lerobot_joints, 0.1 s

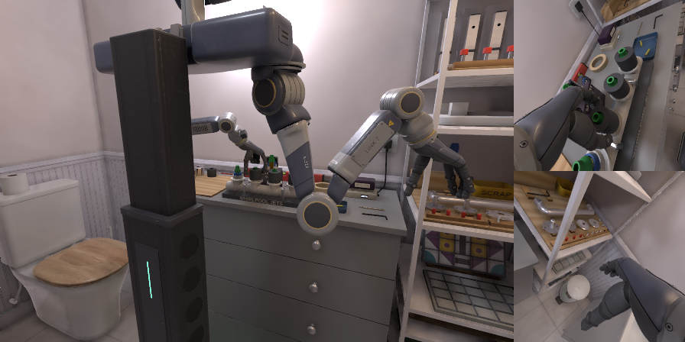R joints 103 29 -30 118 22 -105 1, 209 -565 188, 0 1 -100, 50 -87 -1, 96, tips 15 -12 123, 21 106 124, 4 106 125, -13 107 122, -28 104 102. L joints 44 63 -95 115 42 -66 37, 425 48 123, 0 0 -100, -81 59 0, 59, tips 15 -10 124, 24 -84 126, 6 -83 126, -10 -40 66, -21 -39 60. Torso joints 681. Base. Camera -524 -485 388, 85 47 -24, 48 -88 -1
{"right_j1.pos": 103.4, "right_j2.pos": 28.7, "right_j3.pos": -30.1, "right_j4.pos": 118.4, "right_j5.pos": 21.9, "right_j6.pos": -104.9, "right_j7.pos": 1.3, "right_grip.pos": 100, "right_thumb_x.pos": 15.0, "right_thumb_y.pos": -12.0, "right_thumb_z.pos": 123.1, "right_index_x.pos": 21.1, "right_index_y.pos": 105.6, "right_index_z.pos": 124.2, "right_middle_x.pos": 3.9, "right_middle_y.pos": 106.3, "right_middle_z.pos": 125.3, "right_ring_x.pos": -12.5, "right_ring_y.pos": 106.7, "right_ring_z.pos": 121.6, "right_little_x.pos": -28.1, "right_little_y.pos": 104.4, "right_little_z.pos": 102.2, "left_j1.pos": 44.5, "left_j2.pos": 62.9, "left_j3.pos": -95.2, "left_j4.pos": 115.0, "left_j5.pos": 41.8, "left_j6.pos": -66.5, "left_j7.pos": 37.1, "left_grip.pos": 61, "left_thumb_x.pos": 15.0, "left_thumb_y.pos": -9.7, "left_thumb_z.pos": 124.5, "left_index_x.pos": 23.8, "left_index_y.pos": -83.6, "left_index_z.pos": 125.6, "left_middle_x.pos": 5.9, "left_middle_y.pos": -83.4, "left_middle_z.pos": 125.7, "left_ring_x.pos": -9.8, "left_ring_y.pos": -40.2, "left_ring_z.pos": 65.8, "left_little_x.pos": -21.4, "left_little_y.pos": -39.0, "left_little_z.pos": 59.5, "t1.pos": 681.1, "forward.pos": 0.0, "left.pos": 0.0, "turn_left.pos": 0.0}

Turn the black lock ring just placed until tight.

{"right_j1.pos": 103.3, "right_j2.pos": 28.7, "right_j3.pos": -30.1, "right_j4.pos": 118.3, "right_j5.pos": 21.9, "right_j6.pos": -104.8, "right_j7.pos": 1.3, "right_grip.pos": 100, "right_thumb_x.pos": 14.9, "right_thumb_y.pos": -12.0, "right_thumb_z.pos": 123.1, "right_index_x.pos": 21.1, "right_index_y.pos": 105.6, "right_index_z.pos": 124.3, "right_middle_x.pos": 3.9, "right_middle_y.pos": 106.3, "right_middle_z.pos": 125.3, "right_ring_x.pos": -12.6, "right_ring_y.pos": 106.7, "right_ring_z.pos": 121.6, "right_little_x.pos": -28.2, "right_little_y.pos": 104.3, "right_little_z.pos": 102.2, "left_j1.pos": 34.7, "left_j2.pos": 56.1, "left_j3.pos": -91.8, "left_j4.pos": 116.0, "left_j5.pos": 24.3, "left_j6.pos": -87.9, "left_j7.pos": 65.3, "left_grip.pos": 61, "left_thumb_x.pos": 14.9, "left_thumb_y.pos": -9.8, "left_thumb_z.pos": 124.5, "left_index_x.pos": 24.3, "left_index_y.pos": -84.3, "left_index_z.pos": 125.6, "left_middle_x.pos": 5.9, "left_middle_y.pos": -83.6, "left_middle_z.pos": 125.7, "left_ring_x.pos": -9.8, "left_ring_y.pos": -40.2, "left_ring_z.pos": 66.0, "left_little_x.pos": -20.8, "left_little_y.pos": -38.8, "left_little_z.pos": 59.1, "t1.pos": 681.1, "forward.pos": 0.1, "left.pos": 0.0, "turn_left.pos": 0.0}
